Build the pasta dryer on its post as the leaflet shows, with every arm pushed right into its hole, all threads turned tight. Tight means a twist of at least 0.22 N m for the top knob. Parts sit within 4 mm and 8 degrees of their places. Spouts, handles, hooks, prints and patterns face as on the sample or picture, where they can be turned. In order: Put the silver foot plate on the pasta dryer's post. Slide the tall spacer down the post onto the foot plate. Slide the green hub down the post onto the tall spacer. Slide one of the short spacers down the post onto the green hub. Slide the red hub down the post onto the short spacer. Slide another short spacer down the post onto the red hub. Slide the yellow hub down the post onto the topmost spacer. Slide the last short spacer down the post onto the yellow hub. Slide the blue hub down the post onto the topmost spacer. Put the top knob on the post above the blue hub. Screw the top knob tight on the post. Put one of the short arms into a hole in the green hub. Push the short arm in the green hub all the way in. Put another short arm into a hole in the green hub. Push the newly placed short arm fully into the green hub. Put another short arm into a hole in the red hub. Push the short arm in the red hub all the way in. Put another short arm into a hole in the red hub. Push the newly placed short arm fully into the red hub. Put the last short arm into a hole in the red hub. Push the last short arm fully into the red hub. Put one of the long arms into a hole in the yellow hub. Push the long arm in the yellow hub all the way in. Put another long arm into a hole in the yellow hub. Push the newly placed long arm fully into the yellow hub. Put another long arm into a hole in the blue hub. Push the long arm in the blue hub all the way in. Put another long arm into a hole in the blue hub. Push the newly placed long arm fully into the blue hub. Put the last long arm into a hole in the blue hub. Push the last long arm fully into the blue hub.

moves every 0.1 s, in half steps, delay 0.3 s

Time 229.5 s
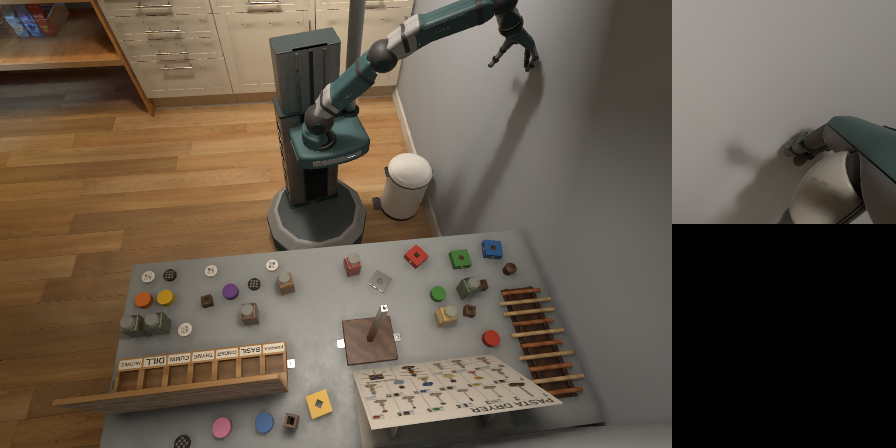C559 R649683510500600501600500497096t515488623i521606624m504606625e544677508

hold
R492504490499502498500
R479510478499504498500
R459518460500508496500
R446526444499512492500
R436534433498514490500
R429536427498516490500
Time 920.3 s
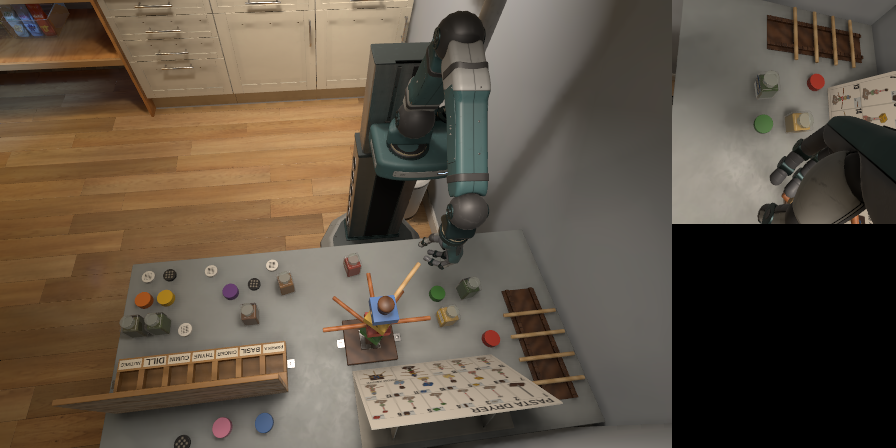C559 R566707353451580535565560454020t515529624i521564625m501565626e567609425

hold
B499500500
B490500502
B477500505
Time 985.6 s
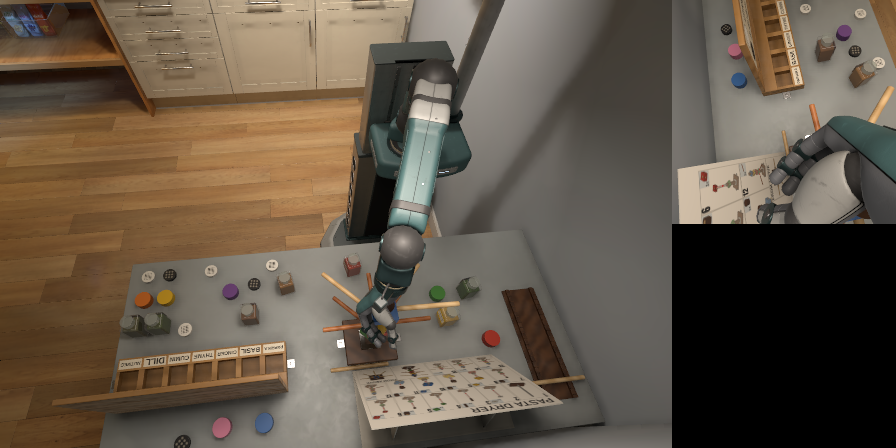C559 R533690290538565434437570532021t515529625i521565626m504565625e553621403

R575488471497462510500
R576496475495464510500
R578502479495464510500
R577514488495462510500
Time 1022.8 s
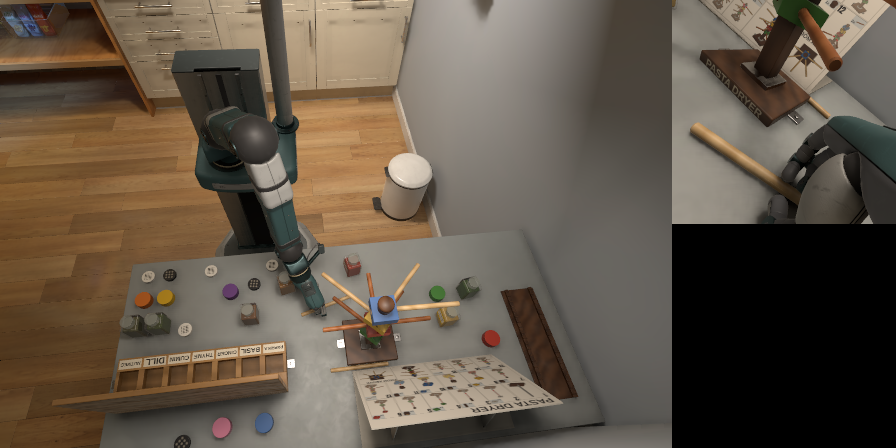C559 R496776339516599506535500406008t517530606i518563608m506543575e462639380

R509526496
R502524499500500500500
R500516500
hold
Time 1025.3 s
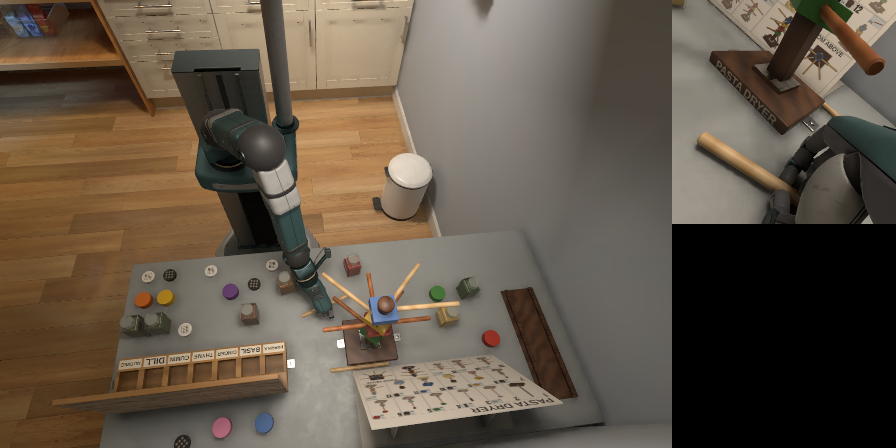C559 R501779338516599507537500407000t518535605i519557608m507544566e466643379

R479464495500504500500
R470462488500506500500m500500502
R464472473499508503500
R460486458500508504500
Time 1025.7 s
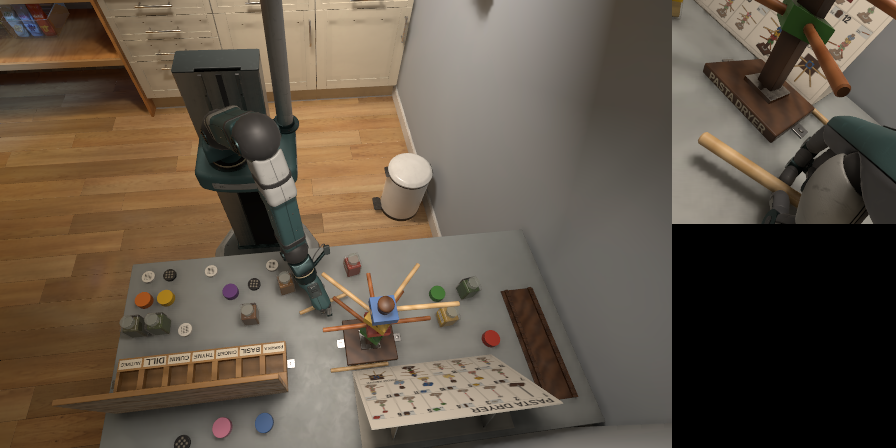C559 R500774338516599506536500407001t518534606i518557608m507544565e463637382

R459494449500508504500
R458498446500508504500
R455498444498508505500
R457498444498508505500
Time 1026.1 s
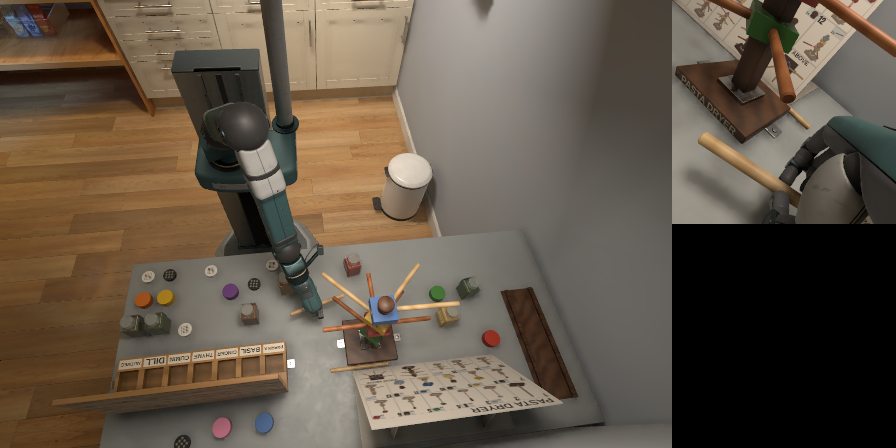C559 R493767333515599505532500405001t518534606i518557608m507544566e457633383

R457498444498508505500
R457498444500508504500
R455498444500506504500
R458498446498506505500
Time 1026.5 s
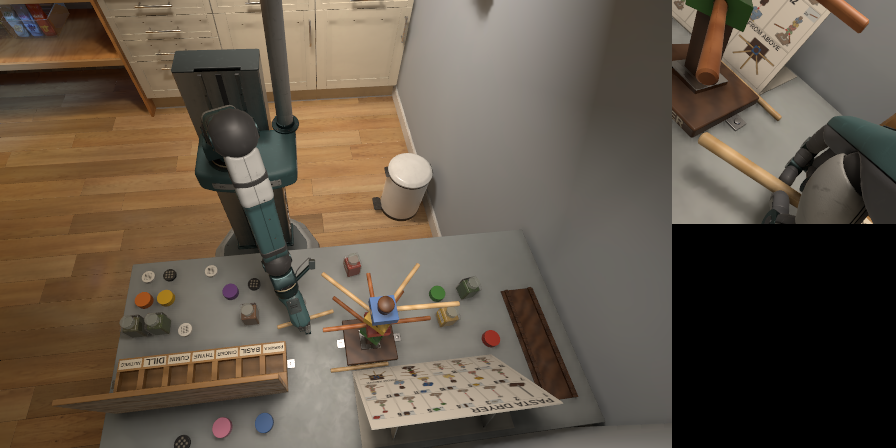C559 R485767322512599504526500404001t518534606i518557608m507544567e452634379

R458498446498506505500
R455498444500506504500
R456498446500506504500
R459498449500504504500
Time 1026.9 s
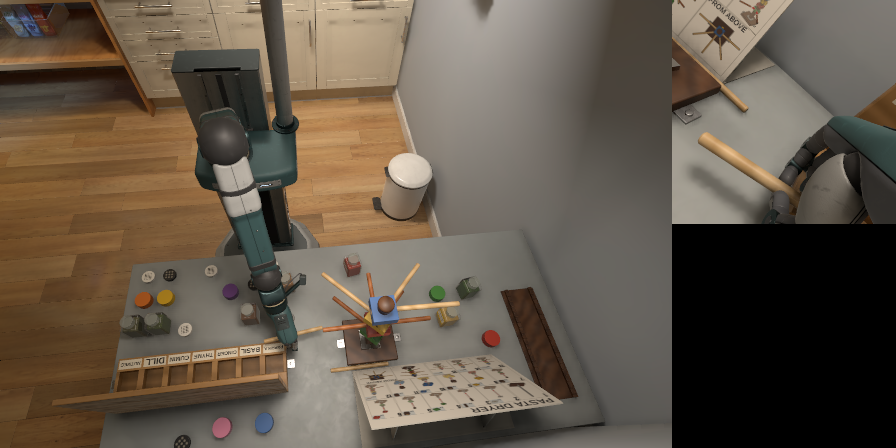C559 R476766310509600503522501402001t518534606i518557608m507544567e448636375

R466500455500502504500
R471504464499502503500
R481512477499502503500
R489516487
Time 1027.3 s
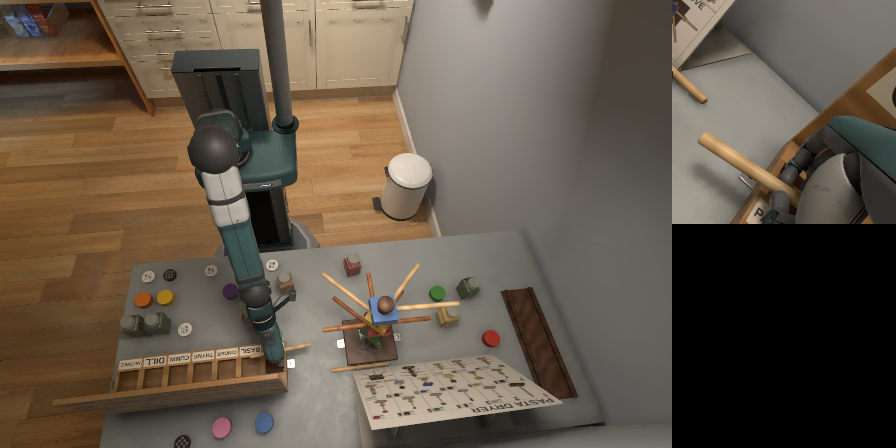C559 R468766299506600502518501402001t518534606i518557608m507544567e443639371

R494514496
hold
R500500500
hold
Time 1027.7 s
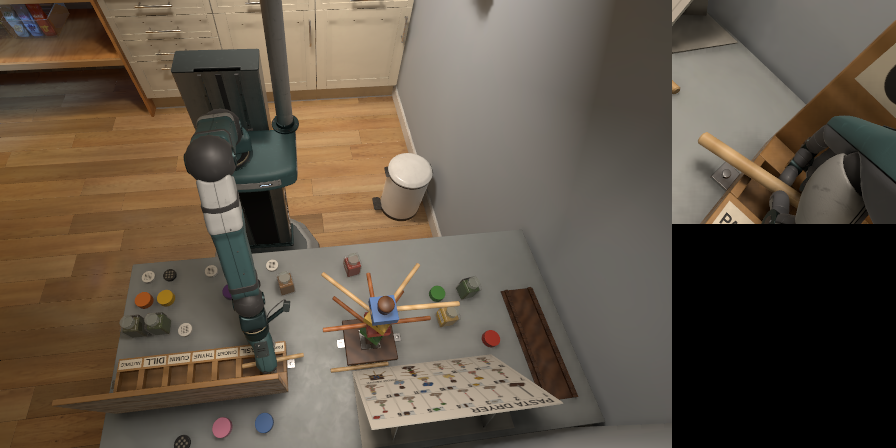C559 R464768294504600502517502401001t518534606i518557608m507544567e442642369

hold
R500506500500502500500
R502510499499502498500
R502514499501502497500
R502514499
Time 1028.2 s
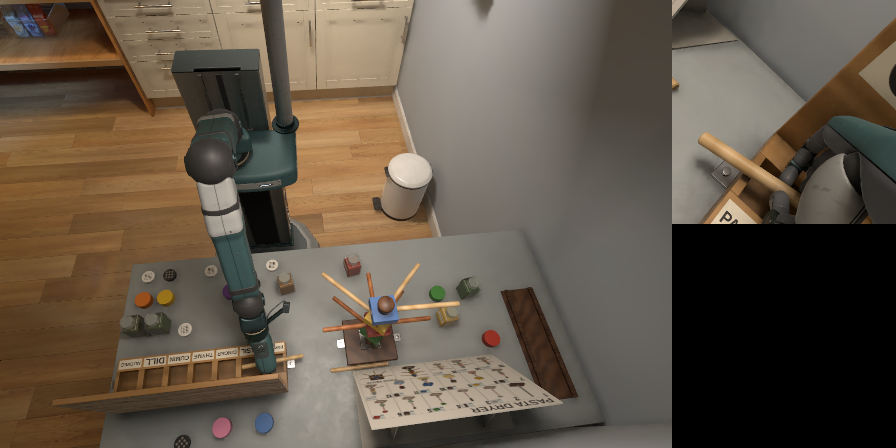C559 R464769294504600502517501401001t518534606i518557608m507544567e441643368

hold
hold
Ri501497498
R500502500t501501500
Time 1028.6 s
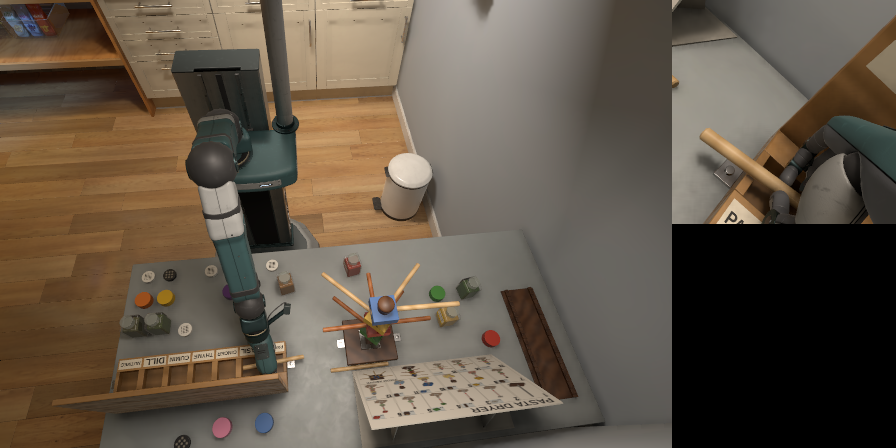C559 R464771294505600502516501401001t518534606i518557608m507544567e442645367

Ri500498499
Rt500501500i500499500
Rt500499500i500501501
Rt500496501i500503500
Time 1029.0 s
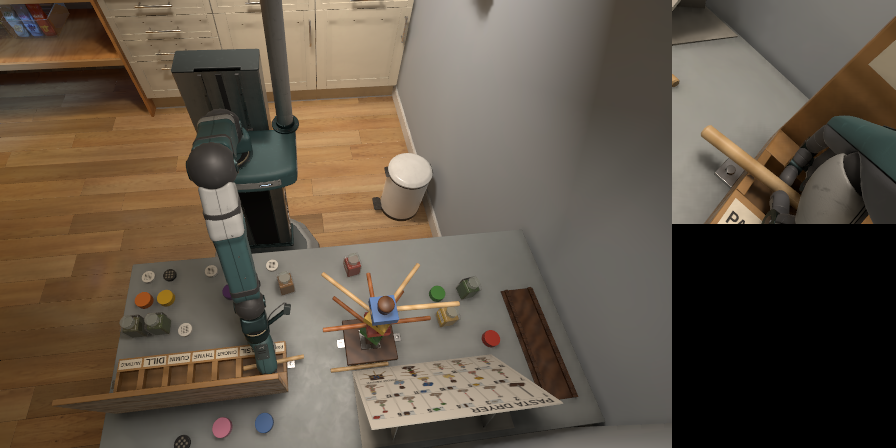C559 R464772294505600502515502401001t518534606i519557608m507544567e442645367

Rt500494501i499505500
hold
Rt500500499i499504500m500500503
Rm500499504
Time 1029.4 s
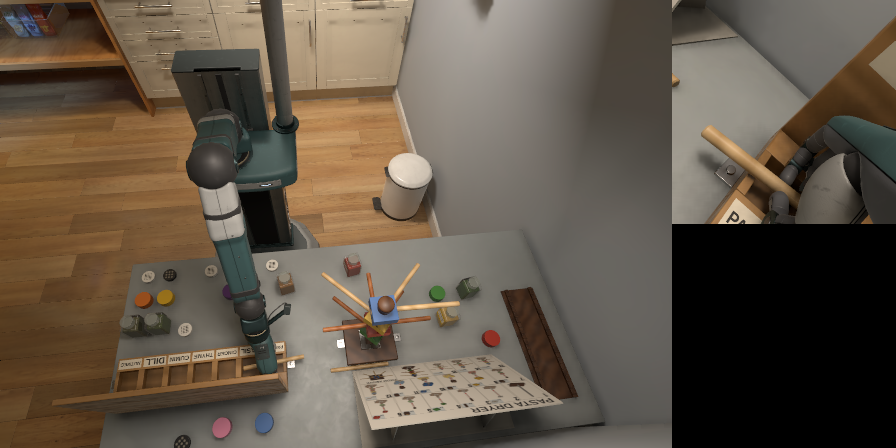C559 R464772294505600502516502401003t518533606i519558609m507544567e442645367

Rm500499504
Rm500500504
hold
hold
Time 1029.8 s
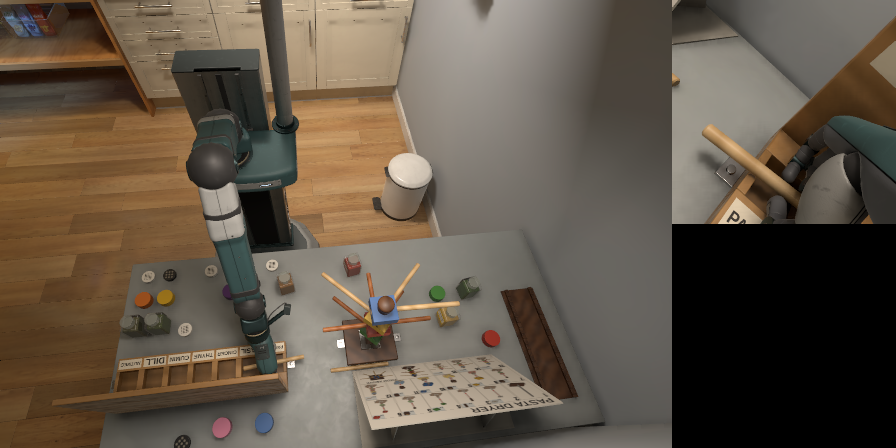C559 R464772294505600502516502401009t518530606i518563608m507544569e442645367

R498484501m500500502
R499470503
R498460511
R497462520
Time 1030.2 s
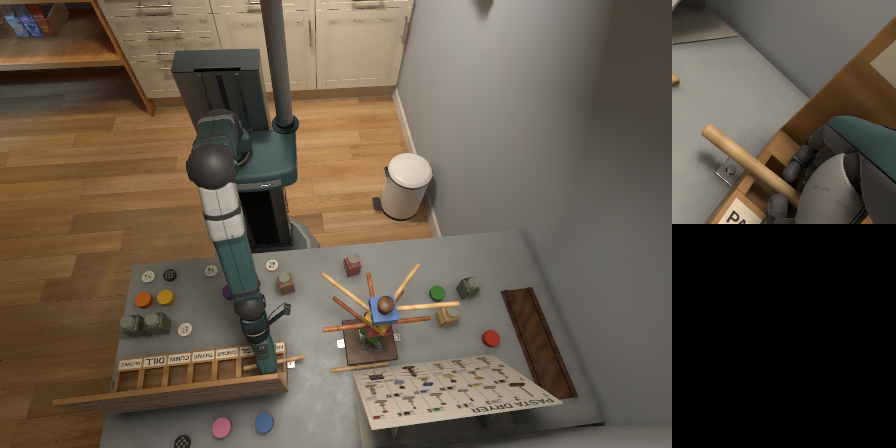C559 R464772294505600502516502401008t518530606i518564608m507544573e442645367

R498466522
R497474520
R499484513
hold
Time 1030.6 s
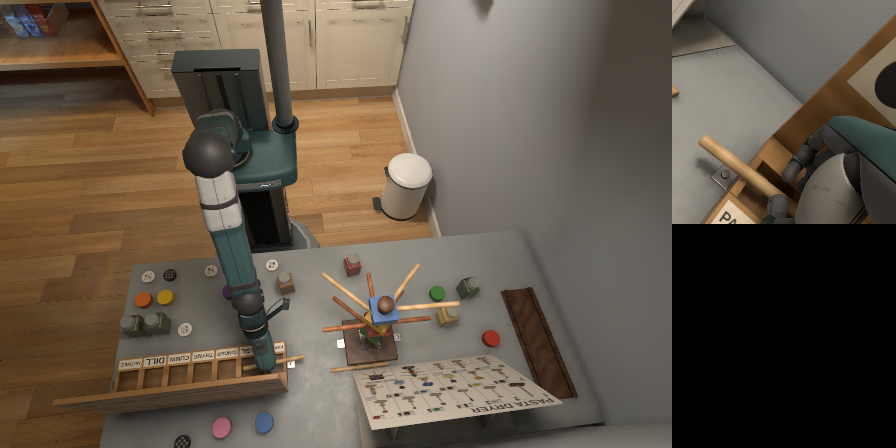C559 R464765296505600502516501401008t518530606i518564608m507543574e441639371

hold
hold
Rt500499502i500501502m500500501
Rt500493509i499509510m499501511
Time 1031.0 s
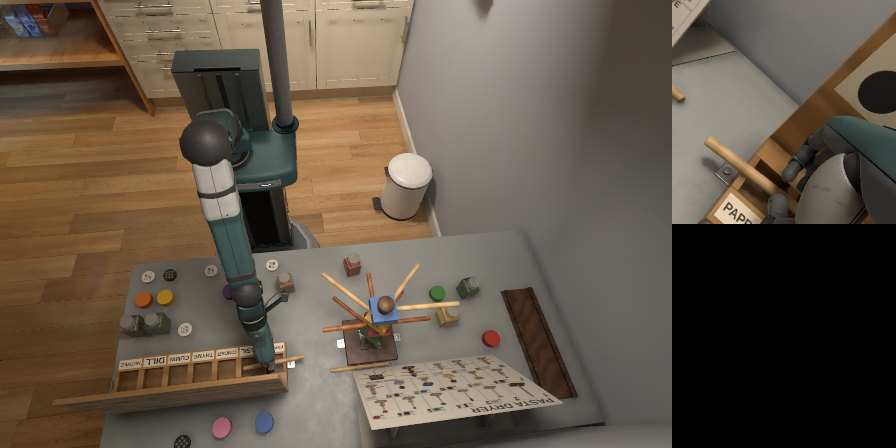C559 R463761299506600502516501401008t518530606i518564608m507543574e441636373

Rt501481517i498524517m498510532
Rt500469516i501533514m498538547
Rt499469509i504531505m497559538
Rt498475501i505517499m499553519
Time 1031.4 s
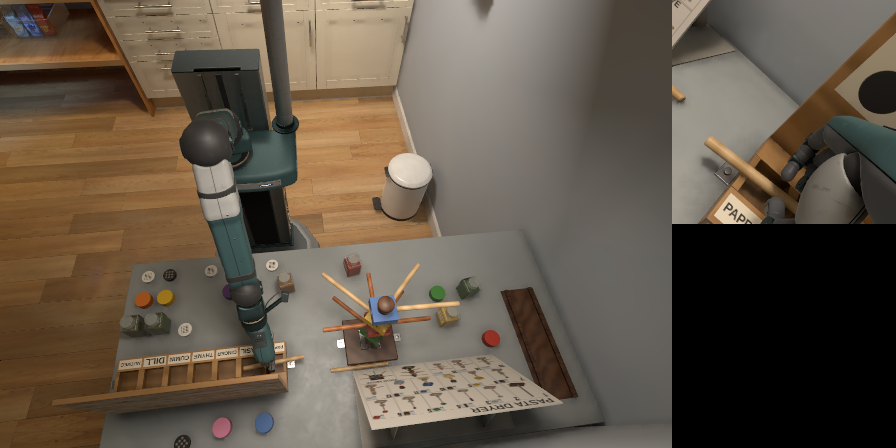C559 R463761299506600502516502401015t518527612i517569615m506543581e441636373

Rt497487498i504507498m500526502
Rm501511499
hold
Ri500503499
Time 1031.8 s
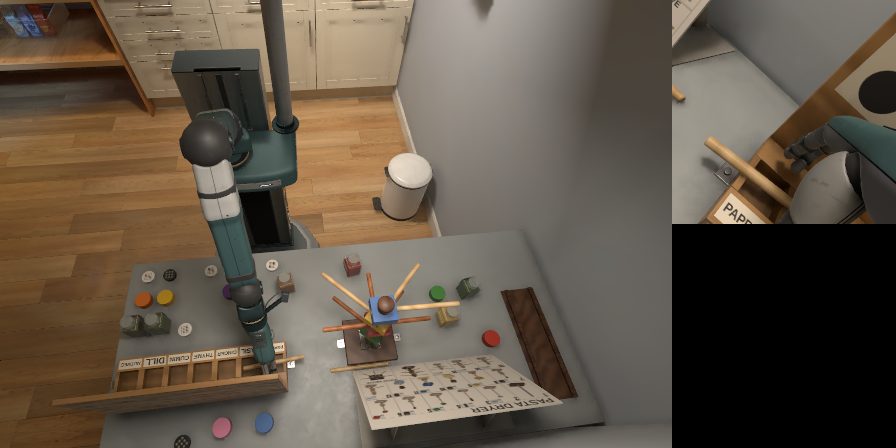C559 R463761299506600502516502401090t517494625i519603625m503596626e441636373

Rt500499500
hold
R500496496497500499500t500517501i500489500m500488500
R500492489492496501500
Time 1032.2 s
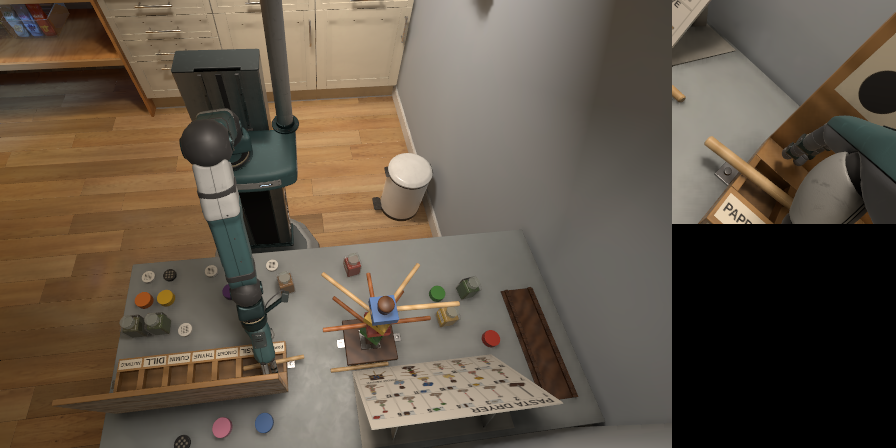C559 R463761299506600502516502401096t515488623i521602625m504606625e441636373

R501486480486494503500t500514501i500488500m500488500
R501482476482492503500t500512500i500490500m500488500
R503480473482492503500t500513500i500488500m500488500
R503484480484494502500t500512500i500489500m500488500
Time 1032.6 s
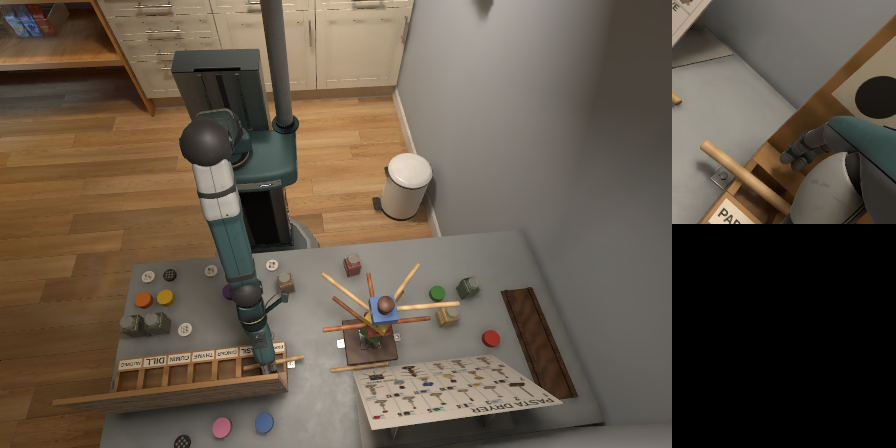C559 R463760297505600499517498402076t515503624i521593626m504596625e441636373

R501488485490496502500t500510500i500489500m500488500
R501494491t500509500i500488500m500488500
Rt500509500i500488500m500488500
R500500500500500500500t500509500i500489500m500490500
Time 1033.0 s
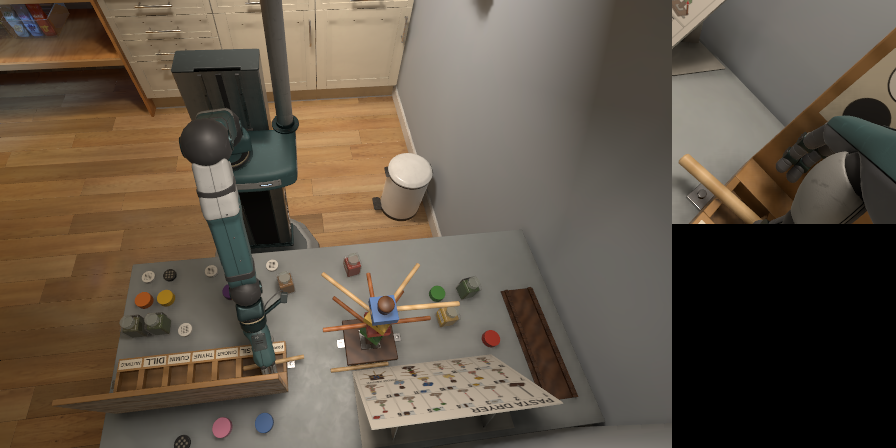C559 R464757292504599487522487403049t515516624i521580626m504579625e440635374

Rt500505500i500494500m500495500
Rt500504500i500496500m500497500
Rt500501500
R498506501502500499500t500505499i500495499m500497500
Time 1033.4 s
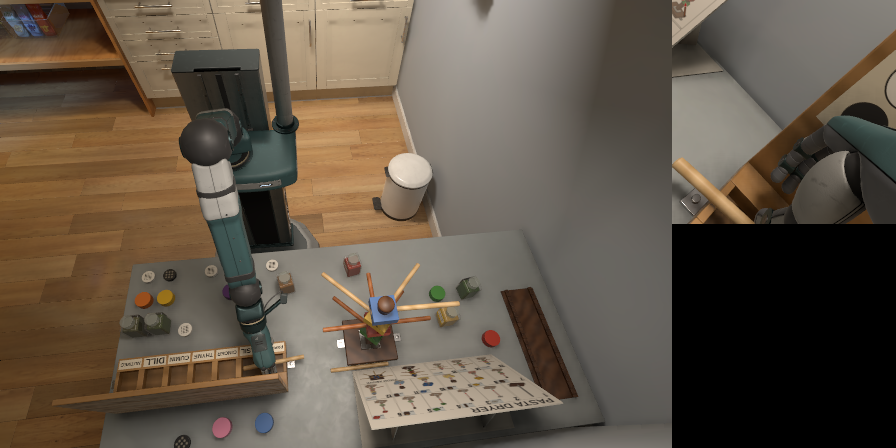C559 R464756291503599486523486404024t515526625i521566626m504565625e440635374

R498514505508502499500t500502499i500498499m500499499
R497524508513504499500t500502500i500501500m499500500
R497528508513504499500m500501500
R497530508511504500500
